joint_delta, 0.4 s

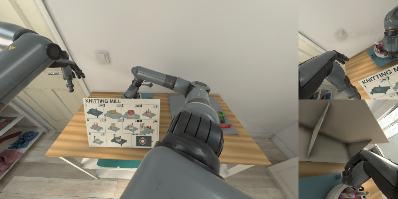R joints 0 75 2 97 111 -79 -81, 475 -445 920, 14 -2 -99, 14 99 0, 20, tips 17 27 124, 25 64 125, 6 63 125, -13 40 66. L joints 95 8 -52 64 68 -75 23, 603 -232 1166, 0 1 -100, -65 76 0, 96, tips 17 13 122, 29 -106 123, 6 -107 125, -18 -107 121. Torso joints 659. Base. Head -58 42. Camera 94 -71 1421, 39 -63 -67, -85 -53 0

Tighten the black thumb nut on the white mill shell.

R500500499499499500500482t502525491i499484495m500490495r500500495 L500500500499500500500500
